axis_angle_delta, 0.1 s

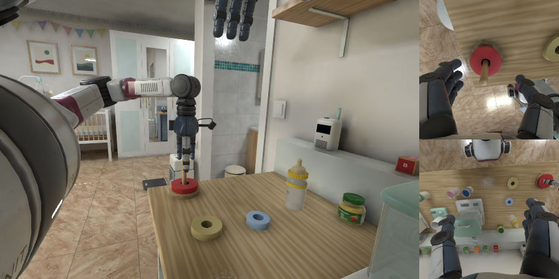R 460 -3 430, 0 0 -100, 0 100 0, 126, tips 0 -75 145, 23 74 147, 0 74 147, -23 74 147. L 469 368 116, 0 -1 -100, -26 -97 1, 100, tips 0 60 145, 23 -58 147, 0 -58 147, -23 -58 147. Camera 302 -240 324, 37 91 -21, 93 -37 3

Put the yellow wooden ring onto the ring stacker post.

right position: 0.0 0.0 0.0
left position: 0.0 -3.3 3.8; rotation: 0.21 0.98 -0.04 0.3; gripper: 10.0; thumb: 0.0 0.0 0.0; index: 0.0 0.0 0.0; middle: 0.0 0.0 0.0; ring: 0.0 -0.1 0.0
